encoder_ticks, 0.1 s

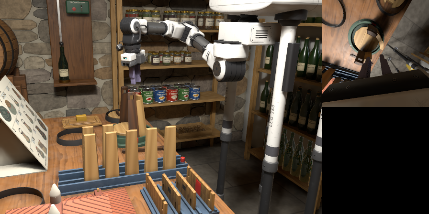R joints 91 108 -76 120 -67 100 82, 566 -194 256, -10 -5 -99, -77 -63 11, 25. Torso joints 665. Base. Camera 893 978 502, -34 -90 -29, -94 35 2
3089,3279,1189,3409,1290,3182,2979,25,665,0,0,2048

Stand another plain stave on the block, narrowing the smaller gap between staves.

2984,3277,1187,3395,1297,3174,2967,32,665,0,0,2048
